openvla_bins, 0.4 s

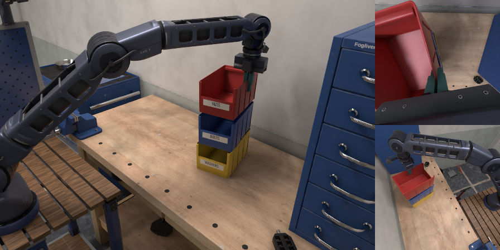R 226 -141 1127, -3 87 49, 86 27 -43, 3. Camera 766, 0 -88 -48

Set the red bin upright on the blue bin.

128 134 131 127 129 127 99
